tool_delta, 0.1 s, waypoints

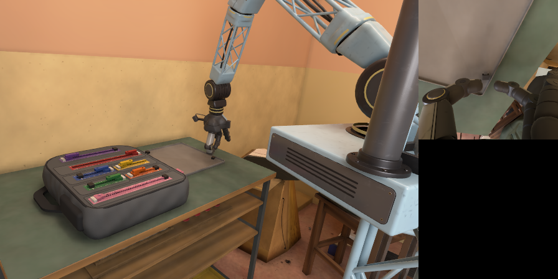R 59 421 1164, 4 99 14, 34 -15 93, 21, tips 0 -23 158, 30 122 159, 0 21 160, -30 121 160. Base. Camera 1184, 3 30 95, 100 -9 0

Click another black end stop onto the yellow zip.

R501494522500500500499t500500500i500503497m500500500r500504496 B501500500
